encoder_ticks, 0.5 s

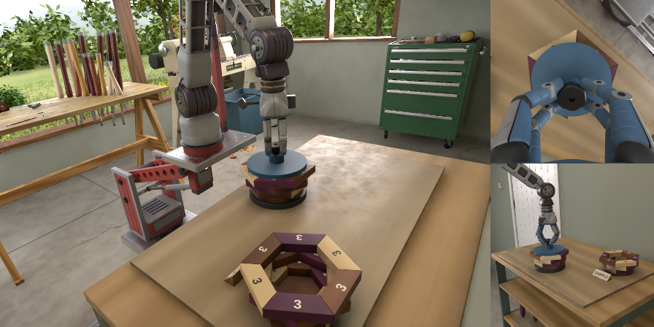R joints 16 15 114 0 52 -144, 738 -131 156, -1 1 -100, -60 80 1, 24, tips 19 -20 146, 18 19 146, -18 21 146, -18 -22 146. Torso joints 382. Base. Camera 1175 -736 472, -61 67 -43, 76 64 -8
2236,2219,3342,2051,2639,414,24,19,-20,146,18,19,146,-18,21,146,-18,-22,146,382,0,0,2048

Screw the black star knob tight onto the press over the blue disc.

2234,2216,3346,2052,2636,1184,8,19,-16,145,18,12,144,-18,14,143,-18,-14,143,382,0,0,2048
